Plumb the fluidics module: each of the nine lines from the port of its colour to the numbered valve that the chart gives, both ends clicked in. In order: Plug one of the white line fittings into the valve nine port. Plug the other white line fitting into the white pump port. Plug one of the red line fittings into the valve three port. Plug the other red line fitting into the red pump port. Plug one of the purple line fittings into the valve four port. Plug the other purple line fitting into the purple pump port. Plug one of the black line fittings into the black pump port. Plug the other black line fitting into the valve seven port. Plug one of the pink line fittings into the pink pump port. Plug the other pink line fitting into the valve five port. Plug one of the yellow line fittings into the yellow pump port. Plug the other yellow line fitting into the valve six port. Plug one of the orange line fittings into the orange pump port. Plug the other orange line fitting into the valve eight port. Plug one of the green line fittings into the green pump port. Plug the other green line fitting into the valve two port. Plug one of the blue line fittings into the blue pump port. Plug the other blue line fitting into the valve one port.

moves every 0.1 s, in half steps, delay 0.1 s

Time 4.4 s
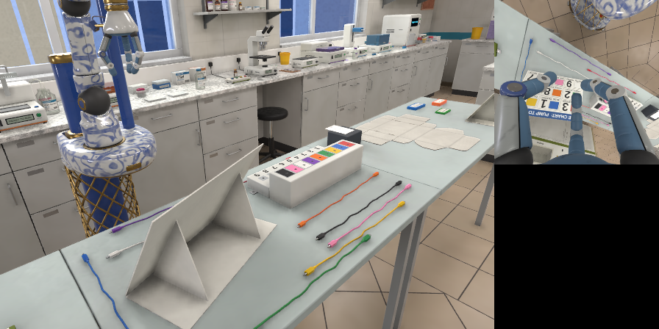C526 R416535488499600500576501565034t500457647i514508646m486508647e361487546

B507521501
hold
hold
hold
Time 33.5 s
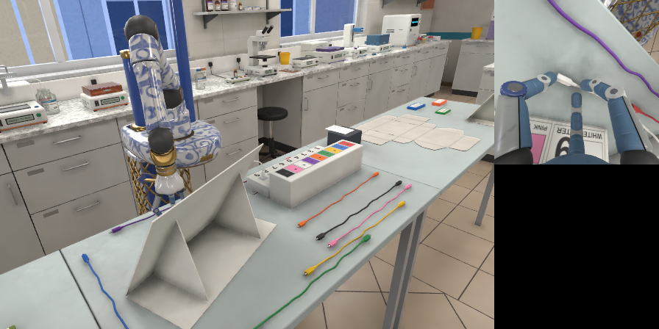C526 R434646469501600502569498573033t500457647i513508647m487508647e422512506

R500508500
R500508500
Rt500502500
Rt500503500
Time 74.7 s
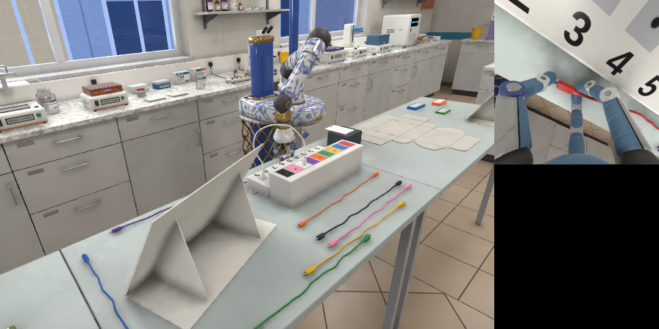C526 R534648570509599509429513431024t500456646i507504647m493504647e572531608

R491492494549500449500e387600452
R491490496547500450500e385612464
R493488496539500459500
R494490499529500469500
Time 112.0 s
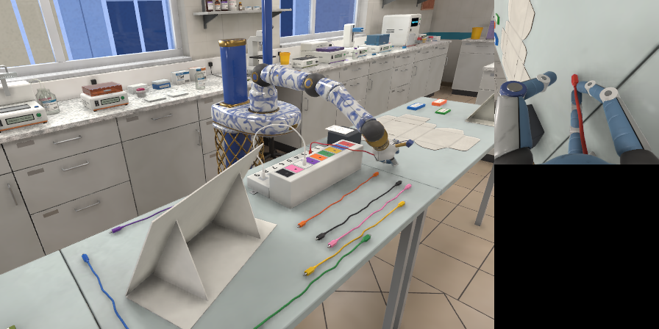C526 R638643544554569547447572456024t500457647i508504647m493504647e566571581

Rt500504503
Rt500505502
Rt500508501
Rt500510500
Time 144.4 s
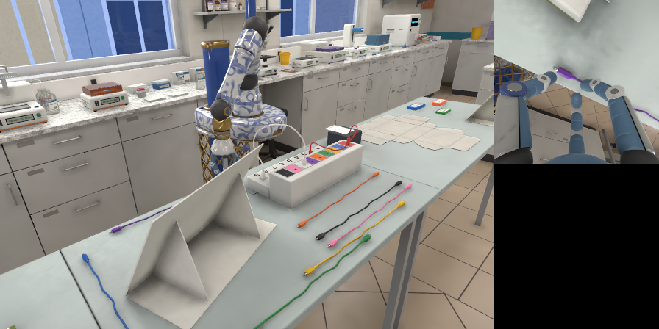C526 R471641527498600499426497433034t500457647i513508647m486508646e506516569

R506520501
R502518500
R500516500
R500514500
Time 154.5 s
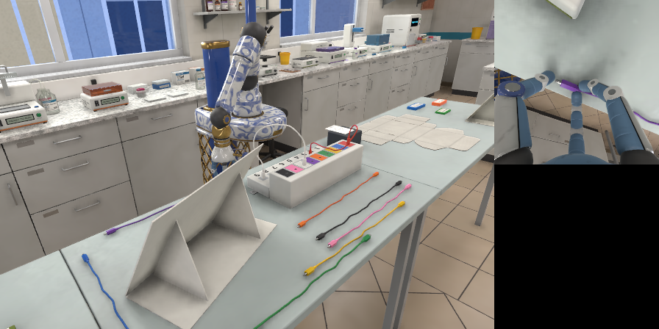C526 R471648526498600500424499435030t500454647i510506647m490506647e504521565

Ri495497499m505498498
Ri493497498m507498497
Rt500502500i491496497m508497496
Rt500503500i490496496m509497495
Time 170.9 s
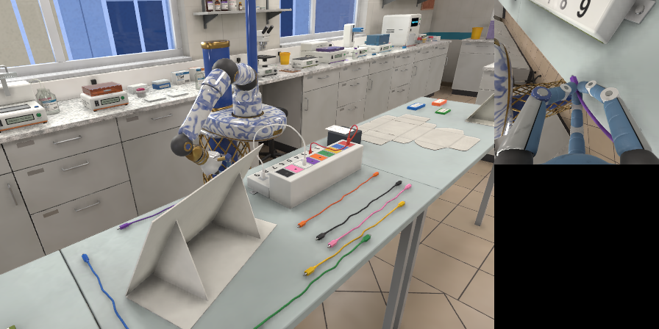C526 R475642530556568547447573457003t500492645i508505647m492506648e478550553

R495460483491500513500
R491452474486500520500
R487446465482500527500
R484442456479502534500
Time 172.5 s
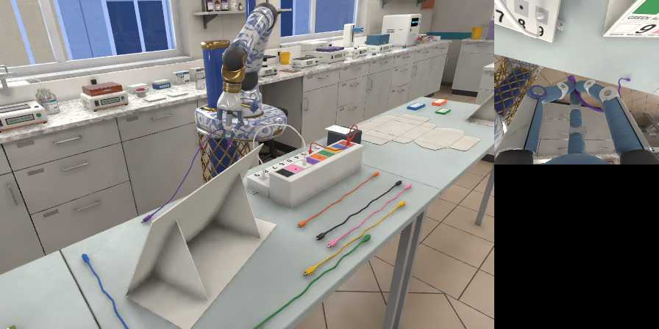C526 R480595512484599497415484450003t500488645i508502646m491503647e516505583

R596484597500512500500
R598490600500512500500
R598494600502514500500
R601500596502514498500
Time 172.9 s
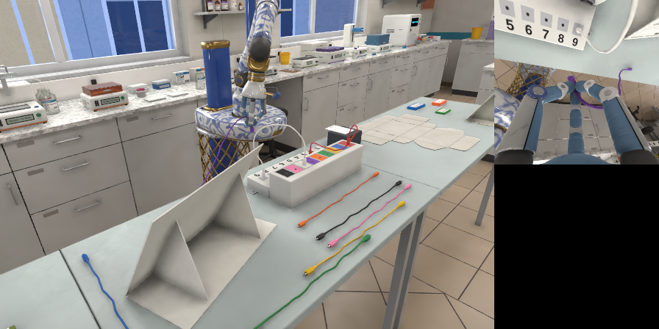C526 R500592532483598496411483459003t500488645i508502646m491503647e520495605

R605510587502514498500
R607524575500512498500e514494544
R608544553500512500500e551512521
R608562530500512500500
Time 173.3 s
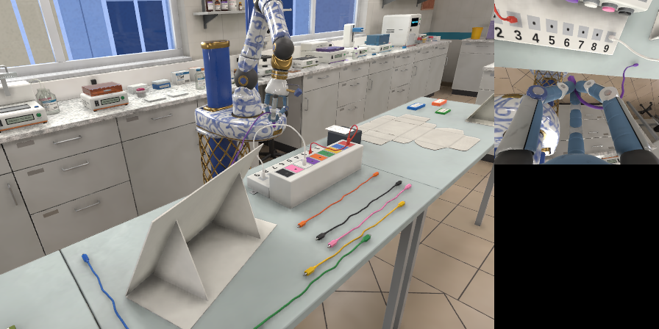C526 R522595548484599496407483467003t500488645i508502646m491503647e519491619

R604580511500512498500
R596590499500512498500
R578590498500510498500
R560580496
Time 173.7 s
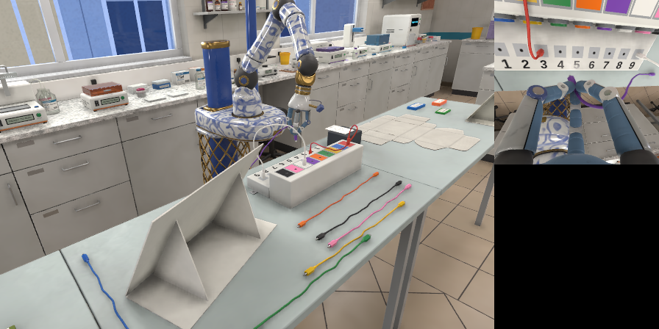C526 R543612550482598497405482475003t500488645i508502646m491503647e538499616

R539562500498502498500
R522542502
R510520502
R502506500500500498500
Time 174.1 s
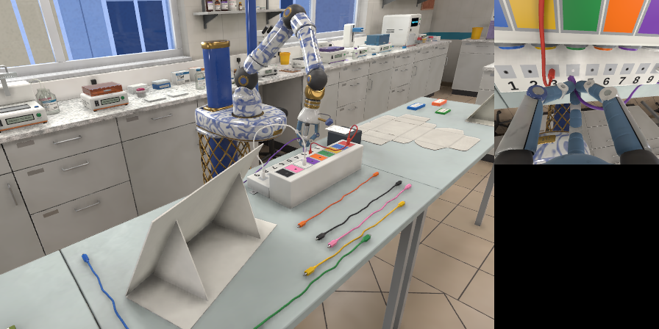C526 R550623550483598497404482477003t500488645i508502646m491503647e548507613

hold
hold
R501508496494500511500
R501518494488500520500
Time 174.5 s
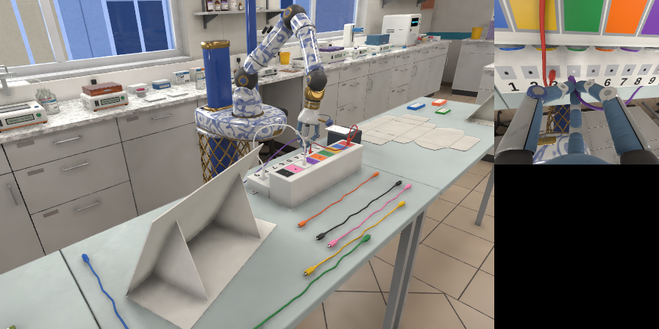C526 R550624550483598497404482478003t500488645i508502646m491503647e548508612

R501520496489500516500
R498516500
R493512503
R493514505
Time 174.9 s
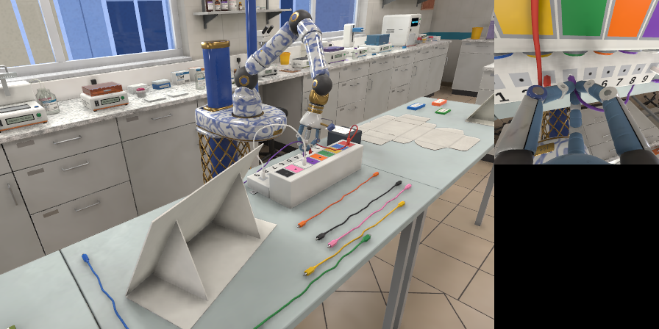C526 R550627549474596491406472479003t500488645i508502646m491503647e555513615

R495512503
R498510502
R498508500506500493500
R496508497509500486500
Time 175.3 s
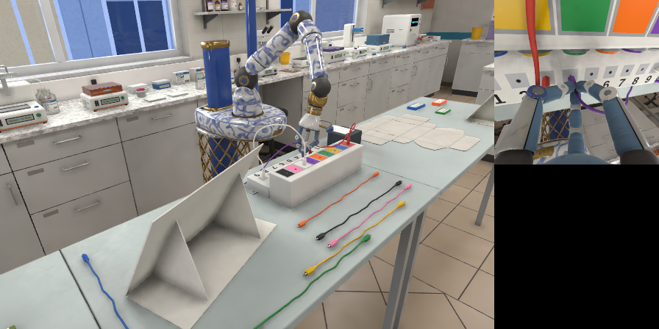C526 R549629550474596491406473479003t500488645i508502646m492503647e555513615

hold
R498506498503500495500
R502504500
hold
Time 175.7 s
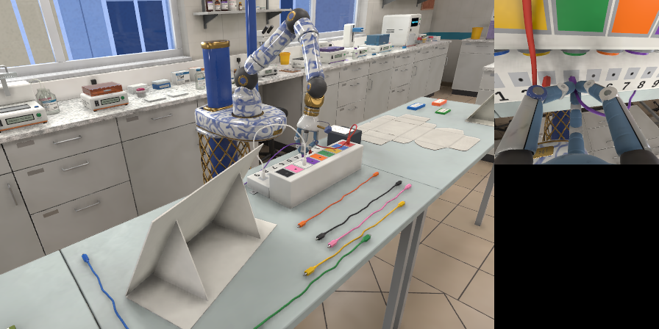C526 R549630550481598495404480478003t500489644i508502646m492503647e552511610

hold
hold
R502506500t500496502i499502500m502500499
R504508501t500502500i492497496m510496495
R504514503t500509496i484493490m518491489
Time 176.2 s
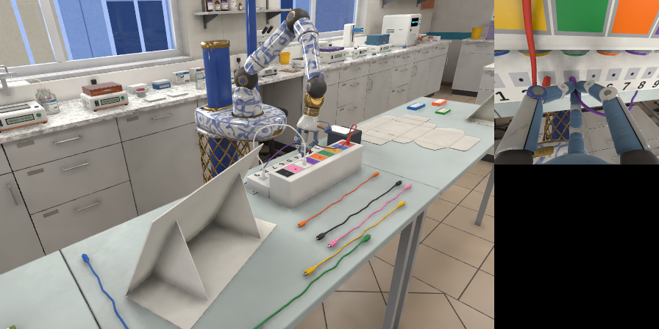C526 R549630550481598495404480478003t500488645i508502646m492503647e551511610

R504518503t500516491i476487482m525486481
R502522500t500516491i475487481m525485480
R500526500
R500520500
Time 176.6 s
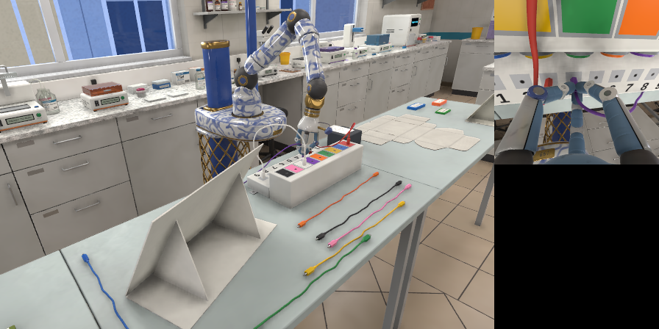C526 R550632550481598495404480478000t500490644i506503645m494504646e552512609

hold
hold
hold
R500506500
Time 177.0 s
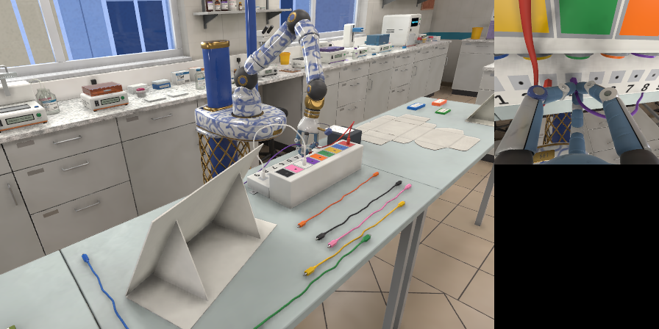C526 R550632550481598495404481478000t500490644i506503646m495505646e552512609

R500494500t500513493i477487483m523485483
R502494500i478488484m522486483
Rt500513493
Ri479489484m521487484
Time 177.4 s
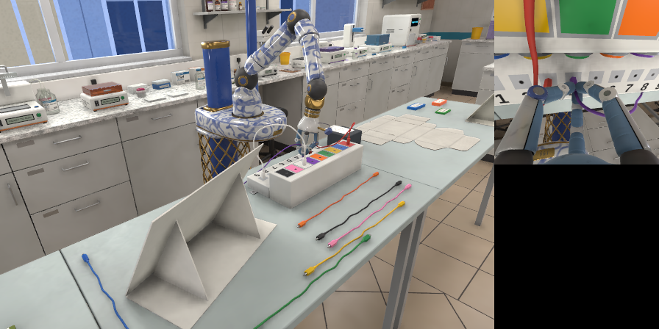C526 R550631550481598495404480478000t500489644i506502646m495504646e552512610

R500496500
Rt500513493
Ri479489485
Rt500506496i487494490m513492490
Rt500490500i507505498m493503498
Rt500475502i524515501m475513501
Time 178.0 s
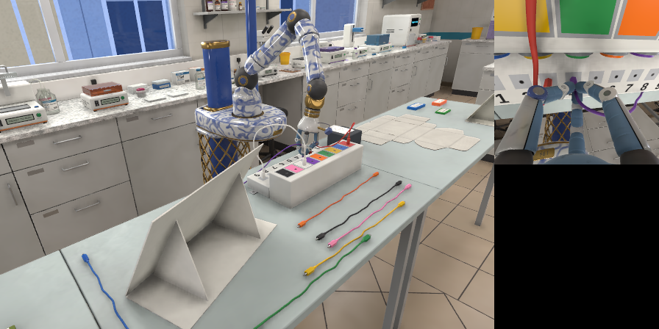C526 R550631550481598495404480478001t500489645i506502646m495504646e552512610

Rt500473502i528517502m471516501
Rt500477501m476513501
Rt500485500i510507500m489506500
Ri503502500
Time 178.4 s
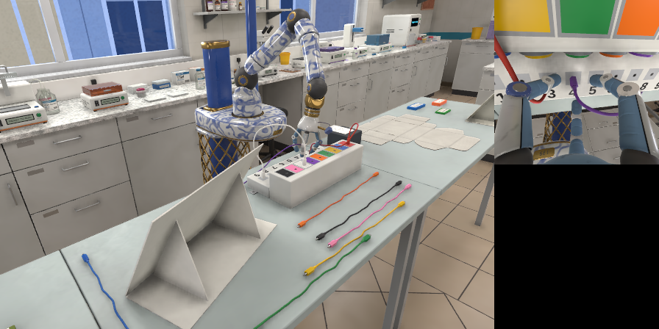C526 R550631550481598495404480478057t500462646i531517647m470518647e552512610

hold
Rt500499500
Rt500501500
R504500501t500503500
R510498502t500504500
R518490504t500504500
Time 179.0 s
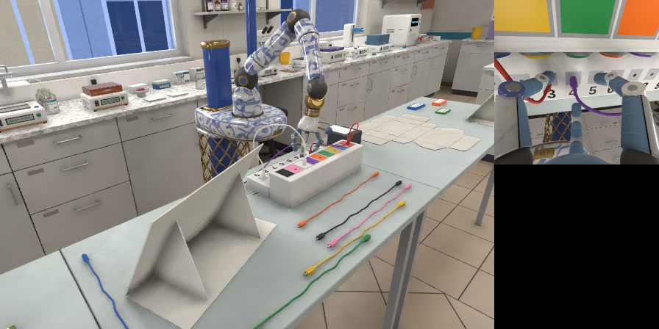C526 R550631550481598495404480478066t500455646i534519647m466519647e552512610

R525482505t500503500
R527464508500496500500t500503500
R525444507502490500500
R516418503504478501500
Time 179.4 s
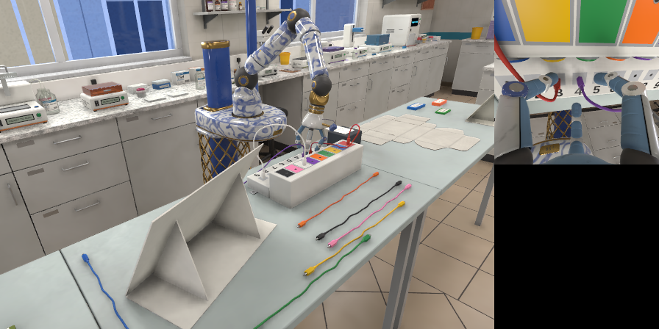C526 R555627551481598495405480477063t500460646i534519647m466519647e552511613

R504400501508464500500
R493390496510448500500
R482384490512434500500
R471386484514428501500
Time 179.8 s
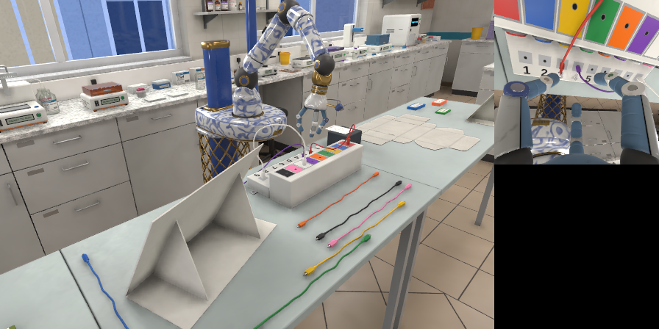C526 R556607551483598495414482453062t500461646i534519647m466519647e541501618

R459388479514424501500
R444398472514422501500
R430410465512422500500
R417428457513424498500
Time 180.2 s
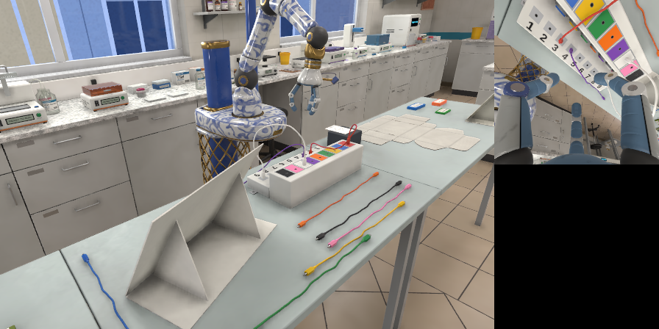C526 R548584547486599496451489414062t500461646i534519647m466519647e524492618

R408444453512424500500
R400462449510422500500
R394478448508422500500
R390494447509422498500
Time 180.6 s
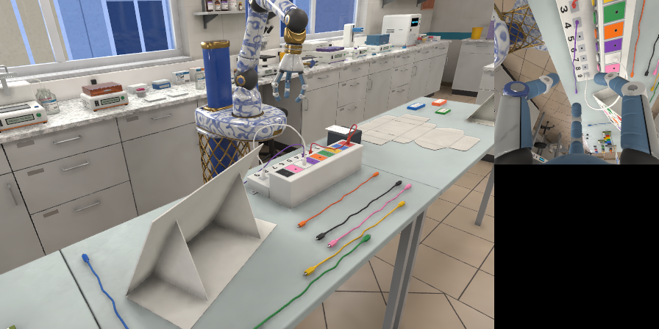C526 R530572538489599498504498400062t500461646i534519647m466519647e514490615

R391504445508422500500
R393514445506422499500
R393522445506422499500
R396534448504422499500
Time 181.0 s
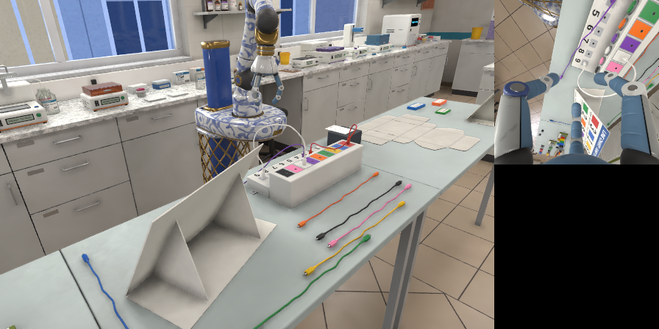C526 R507572527492600499557503418062t500461646i534519647m466519647e511491607

R404546452505422497500
R411562455505420497500
R421576459502422498500
R435592468500422498500
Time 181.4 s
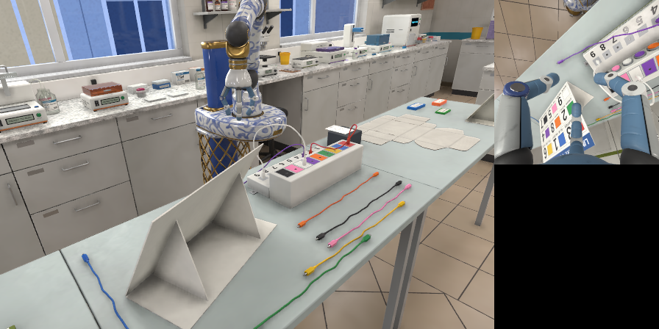C526 R486582517496600500592504462062t500461646i534519647m466519647e507497593

R450602475501422496500
R463614480501424496500e475540442
R473620484501428496500
R480626490500440498500
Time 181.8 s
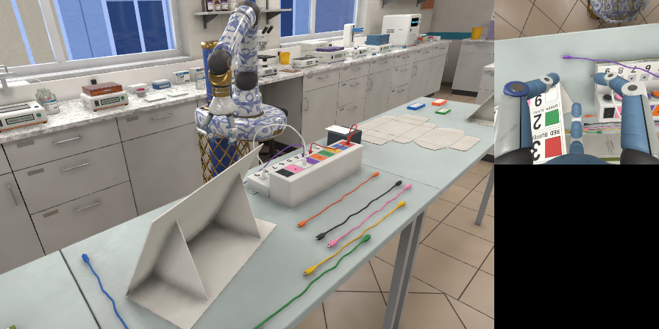C526 R474603511499600501599501516062t500461646i534519647m466519647e500505580

R485628493498456498500
R493618496498472500500
R498602498498486500500
R502576498
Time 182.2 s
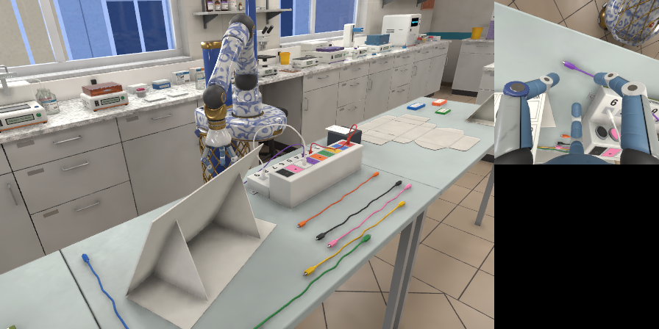C526 R470628510501600502588498548062t500461646i534519647m466519647e494515569

R500550500
R502522500
R502508500
hold
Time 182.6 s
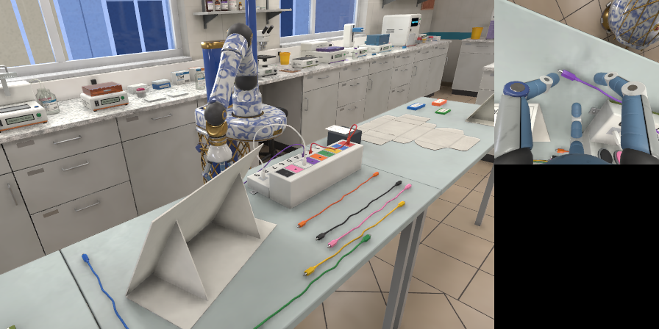C526 R470640510501600501587498550062t500461646i534519647m466519647e492521564

hold
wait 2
Rt500495500i490495501m509495501
Ri493496502m507496502
Ri492496502m507496502
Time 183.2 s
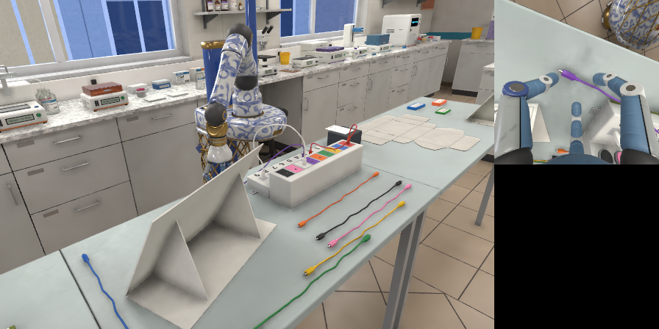C526 R470640510501600501587499550058t500459646i530517648m470517647e492521564

Rt500499500i491495500m509495500
Ri489494499m510494499
Ri489493498m511494498
Rm509495498
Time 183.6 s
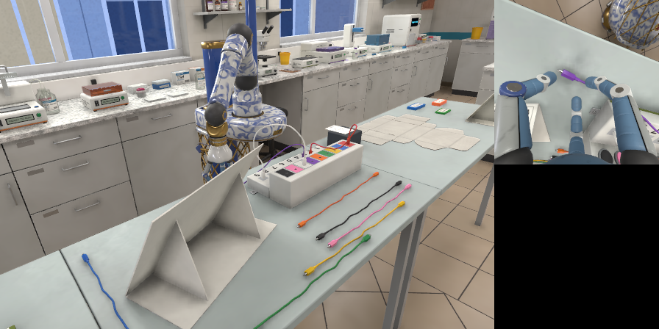C526 R470640510501600501587499550043t500457646i519511648m480511648e492521564

Rm505497499
hold
hold
R503512505500496500500
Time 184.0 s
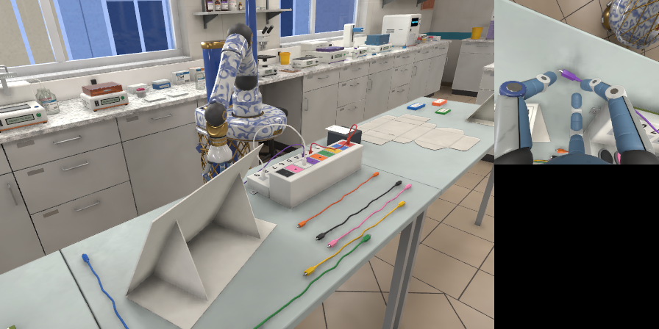C526 R470640510501600501587499550034t500457646i514508647m486508646e492521564

R507526507502496500500
R505528507
R502520502500498500500
R500514500
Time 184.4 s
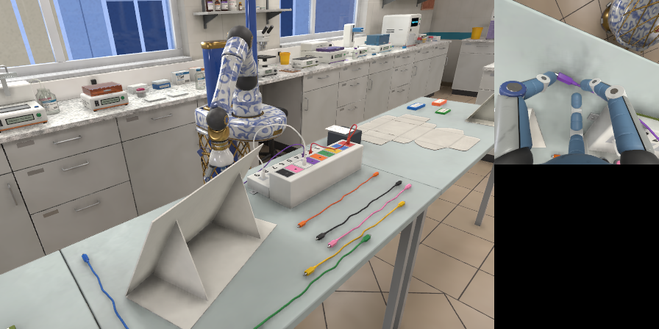C526 R471645511501600502586498552034t500457646i514508647m486508646e492523563

R500512500
R500512500
R500510500
hold
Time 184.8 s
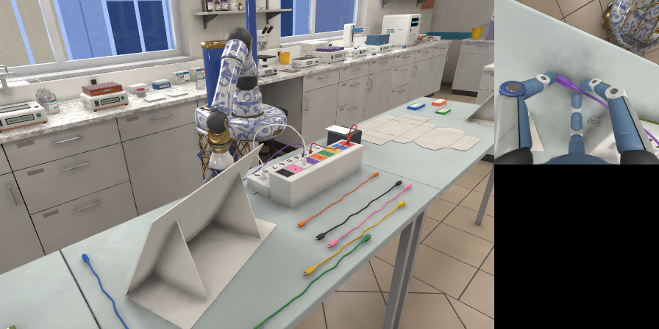C526 R471647511501600502585499552034t500456646i514508647m486508646e492525562

Rt500501501
Rt500502501
hold
Rt500502500
Rt500502499
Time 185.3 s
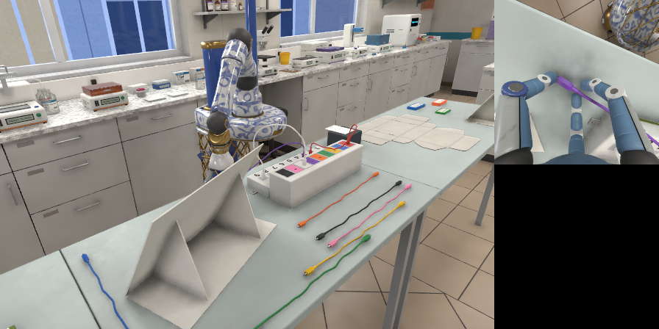C526 R471648511501600501585499552033t500457647i514508647m486508646e492525561

Ri495497500m505497500
Rt500500498i493496500m507496500
Rt500498499
Rt500497500
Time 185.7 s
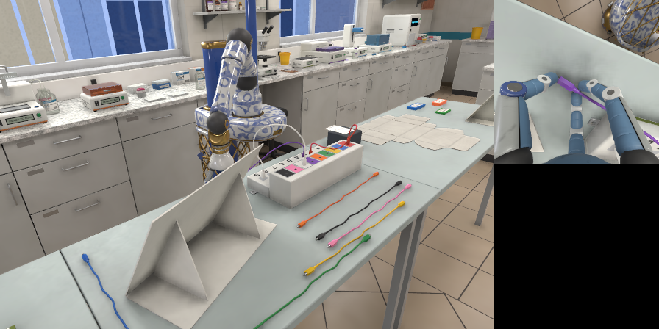C526 R471648511501600502585499552026t500458646i509505647m491505647e492525561

Rt500497501
Rt500499501
hold
hold
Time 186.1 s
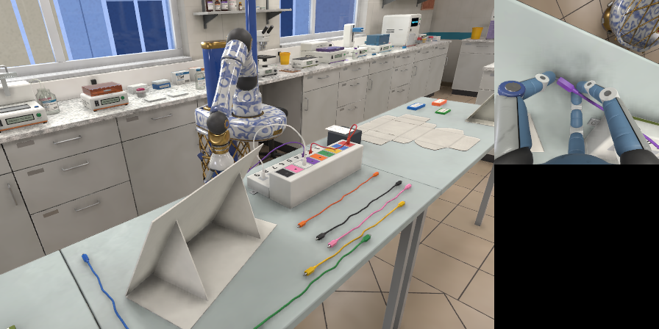C526 R471648511501600502585498552025t500456646i507504647m493504647e491525561

Rt500501500
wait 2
R505498503488500520500e551488508
R509498506476500540500
R516496509469500553500
